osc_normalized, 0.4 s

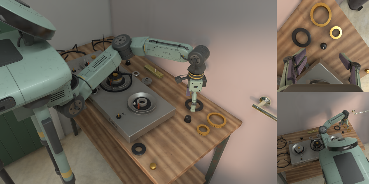R 701 -294 127, 3 -4 -100, -69 -72 1, 97. Base. Camera 25 -737 840, 47 59 -65, 79 -62 1

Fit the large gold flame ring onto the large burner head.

[0.430, -0.371, -0.125, -0.025, -0.031, 0.242, -0.83, 0.000, 0.000, 0.000]
